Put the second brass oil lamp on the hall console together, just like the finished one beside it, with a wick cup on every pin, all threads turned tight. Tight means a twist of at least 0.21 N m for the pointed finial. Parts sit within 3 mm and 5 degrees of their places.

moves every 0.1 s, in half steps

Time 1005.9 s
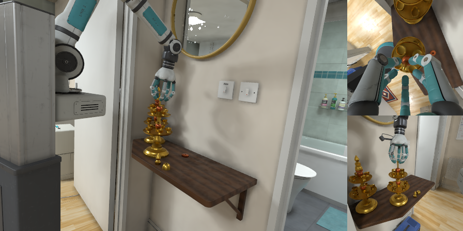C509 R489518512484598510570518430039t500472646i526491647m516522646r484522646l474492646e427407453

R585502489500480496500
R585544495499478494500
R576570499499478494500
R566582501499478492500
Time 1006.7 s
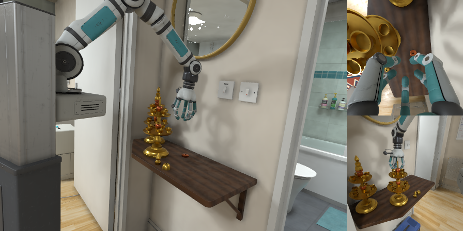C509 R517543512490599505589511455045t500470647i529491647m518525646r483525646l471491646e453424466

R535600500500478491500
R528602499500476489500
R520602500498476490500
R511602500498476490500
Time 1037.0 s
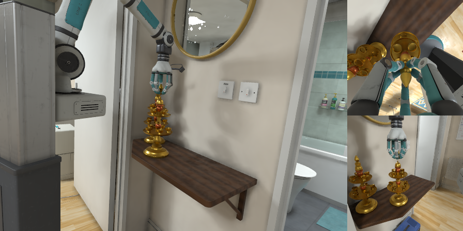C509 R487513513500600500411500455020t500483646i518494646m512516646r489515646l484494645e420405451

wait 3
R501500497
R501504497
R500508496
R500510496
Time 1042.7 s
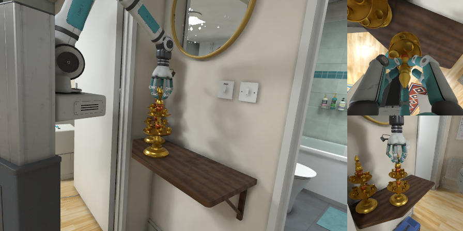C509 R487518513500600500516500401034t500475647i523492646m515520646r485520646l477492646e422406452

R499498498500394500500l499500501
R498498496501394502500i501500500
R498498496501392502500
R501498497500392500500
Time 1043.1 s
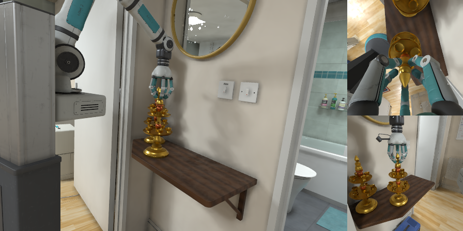C509 R487518513500600500581500442034t500475647i523492646m515520646r485520646l476492647e422406452

R501500497500394500500
R499500498500394500500
R499498498500394500500
R499498498500394500500
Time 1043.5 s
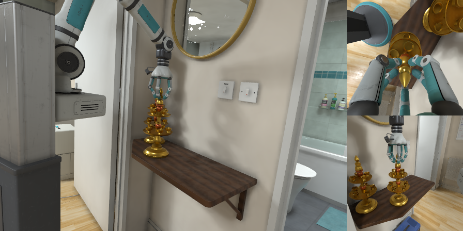C509 R487518513500600500599500517034t500475647i524492646m515520646r485520646l476492647e422406452

R499498498501394502500
R501498497501392502500
R501498497500392500500
R499498498500394500500
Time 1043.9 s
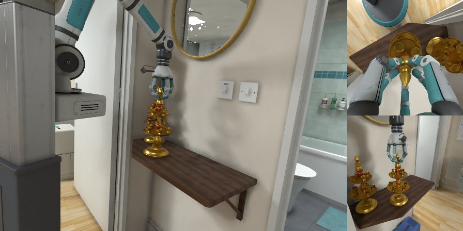C509 R487518513500600500557500582034t500475647i524492646m515520646r485520646l476492647e422406452

R499498498500394500500
R499500498500394500500
R499500498502394499500
R499498498500394500500
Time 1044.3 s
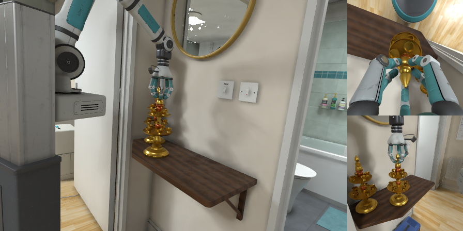C509 R487518513500600500481500598034t500475647i524492646m515520646r485520646l476492647e422406452

R500498496500392500500
R501498497500392500500
R499498498500394500500
R499498498500394500500
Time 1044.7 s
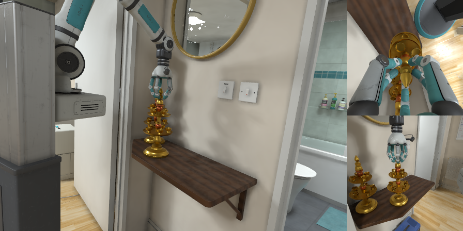C509 R487518513500600500417500555034t500475647i524492646m515520646r485520646l476492647e422406452

R499500498500394500500
R499498498500394500500t500502500i499500500m499500500r501500500l502501500
R499498498500394500500t500505500i496501500m497497500r503497500l505502500
R501498497500396500500t500505500
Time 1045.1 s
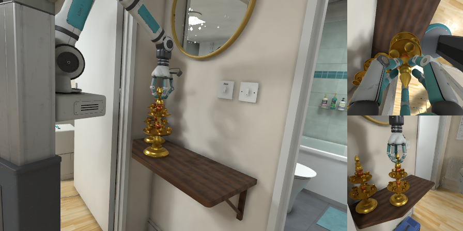C509 R487518513500600499402500480032t500477647i523492646m514520646r486520646l478492647e422406452

R501498497500432500500t500505500i496501500r503496500l505502500
R498498496503482501500t500505500i496502500m497497500r503496500l505502500
R498500496503536501500t500505500i496502500m498497500r500500499l501500499
R500500496500576500500t500501499i500501500m497496500r500501499l500500499
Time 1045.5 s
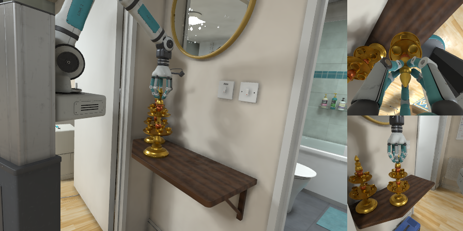C509 R487518513500600501407500462024t500482647i519493647m512517647r488517647l481494648e422406452

R498500496498598501500t500504498i496502498m497497498r503495498l507502497
R499500498500604500500t500507496i491503495m495493495r507490495l513504494
R499498498500606500500t500511494i487504492m492490492r509487493l518505491
R499498498500608500500
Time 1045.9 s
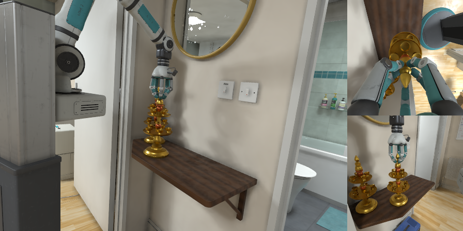C509 R487518513500600500406500535022t500482647i518494646m512515646r489516646l482494647e422406452

R499498498500608500500i487504493m491491493l516504492
R499498498500606500500l515503492
R499498498500606500500m490491493
R499498498500608500500
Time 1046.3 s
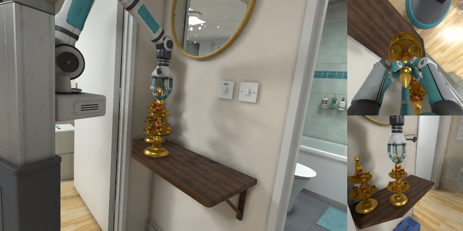C509 R487519513500600500460500592021t500483646i518494646m513515646r489516646l482494647e422406452

R500498500500608500500
R500498500500606500500
R502498499500606500500
R502498499500608500500
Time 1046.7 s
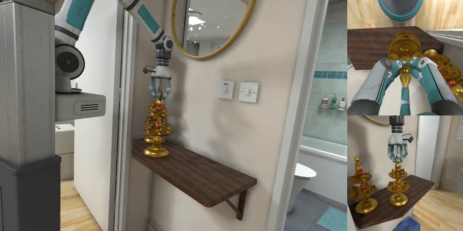C509 R487519513500600500528500596021t500482646i518494646m512515646r489516646l482494647e422406452

R502498499500608500500
R502498499500606500500
R502498499500606500500
R502498499502608499500m490492494r506489494l515502493
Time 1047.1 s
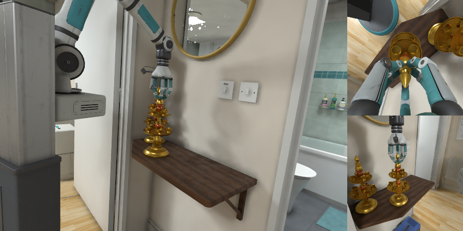C509 R487519513500600499592500539021t500482646i518494646m512515646r489516646l482494647e422406452

R502498499502608499500
R503498497500606500500
R503498497500606500500
R503498497500608500500
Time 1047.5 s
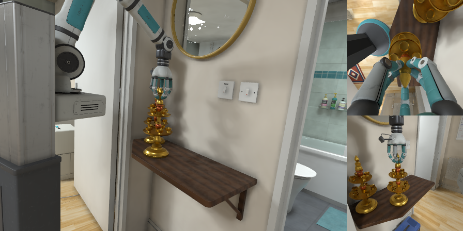C509 R487519513500600500592500461021t500482647i518494646m512515646r489515646l482493647e422406452

R501498497502608499500
R501498497500606500500
R501498497500606500500
R501498497499608498500
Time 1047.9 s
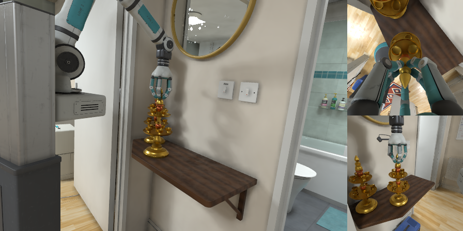C509 R487519513499600500546500411021t500482646i518494646m512515646r488515646l482493647e422406452

R500498496499608498500i488502493m491493494
R500498496500606500500t500505498i494501498m496496498r504495498l507502497
R501498497500606500500t500499500i500501500m501500500r501500500l501500500
R501498497500584500500i501500500r500501500l499500500
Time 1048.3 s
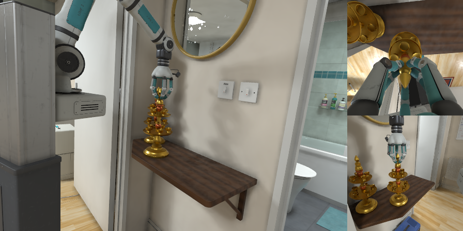C509 R487519513499600500459500409023t500482647i519493646m512515646r488516647l481493648e422406452

R500498496499542498500m500501500
Rt500499499i501500499r499500499l499499499
Rm500502499r499501499l499499499
Rt500495499i505499500m502504499r496504499l496498499
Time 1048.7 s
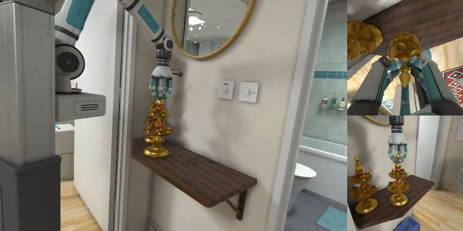C509 R487519513500600499443500418026t500479646i520493646m513516646r487517646l479493647e422406452

R499500498500486500500t500494500m503505500r497504500l495498499
R499500498501446502500t500496501i503499501m502503501r498503501l497499500
R499498498501410502500r500501501l499500500
R501498497502396499500
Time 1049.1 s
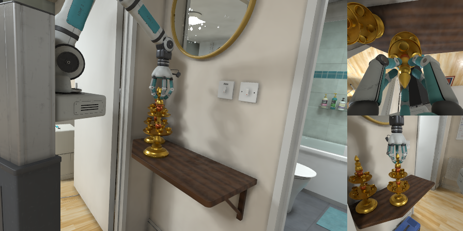C509 R487519513500600500467499406035t500474647i524492646m515520646r485521646l475491647e422406452

R499498498502394499500l501501500
R499498498500394500500
R499498498500394500500
R501498497500392500500
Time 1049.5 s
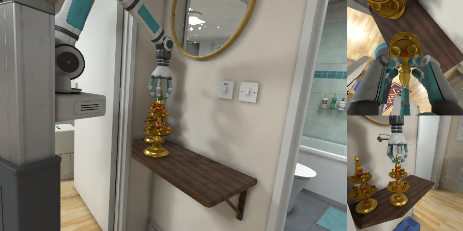C509 R487519513500600500552500415035t500475647i524492647m515520646r485521647l476492647e422406452

R501498497500392500500
R499498498500394500500
R499500498500394500500
R499498498500392500500
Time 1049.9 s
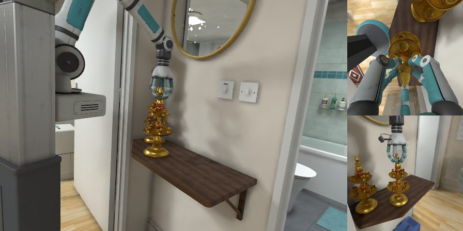C509 R487519513500600500597500478034t500475647i524492647m515520646r485521647l476492647e422406452

R499498498501392502500
R499498498501394502500
R501500497500394500500
R500498496500394500500
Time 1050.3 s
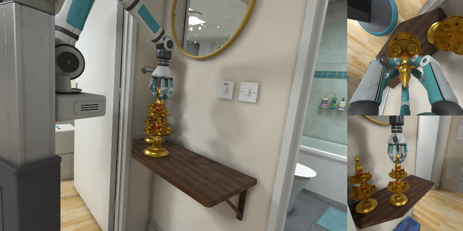C509 R487519513500600500584500554034t500475647i524492647m515520646r485521647l476492647e422406452

R498498496500392500500
R499498498500392500500
R499500498500394500500
R499498498500394500500
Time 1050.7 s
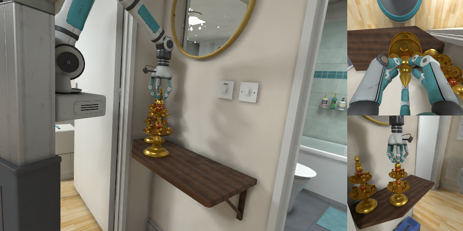C509 R487519513500600500520500598034t500475647i524492647m515520646r485521647l476492647e422406452

R501498497500392500500
R501498497500392500500
R499500498500394500500
R499498498500394500500
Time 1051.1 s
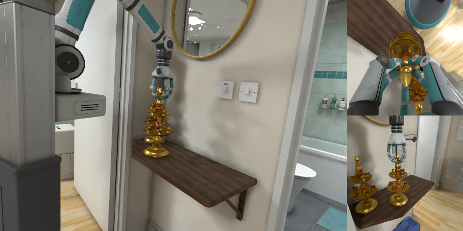C509 R487519513500600500444500583034t500475647i524492647m515520646r485521647l476492647e422406452

R499498498500394500500
R499498498502394499500
R499498498502392499500
R500498496500392500500t500502500i499501500m499499500r501499500l502501500
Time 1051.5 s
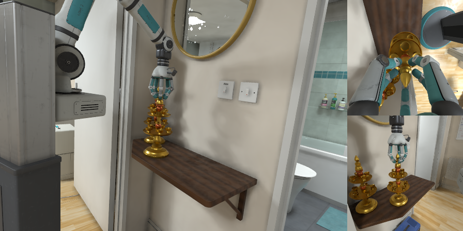C509 R487519513500600500404500528034t500475647i524492647m515520646r485521647l476492647e422406452

R501498497500394500500t500506500i495502500m497496500r503496500l505502500
R499500498500396500500
R499500498500432500500t500506500i495501500m497496500r503495500l505502500
R499498498500482500500t500506500i495501500m497496500r502497500l505502500
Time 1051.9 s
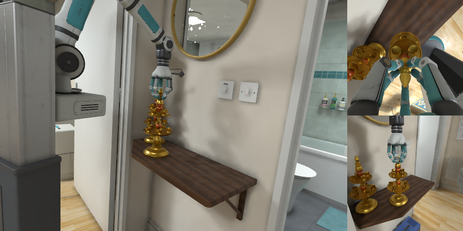C509 R487519513500600500412500452026t500480647i520494647m512517647r487517647l480494647e422406452

R501498497500536500500t500501500i495502500m497496500r500500499l506502500
R500498496500576500500t500503498i497501498m498497498r503496498l504501498
R498500496500598500500t500507496i492503495m495493495r506491495l509502495
R499500498500606500500t500511494i488505492m492490492r509487492l514503491
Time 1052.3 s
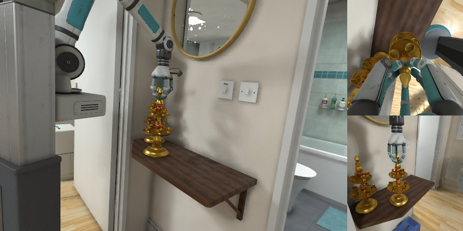C509 R487518513500600500401500486024t500481647i518494647m512516647r487517647l481495648e422406452

R499498498500606500500t500511494i487506492m491489492r509487492l515503491
R499498498500606500500m490490493
R499498498500608500500t500510495
R499498498500608500500
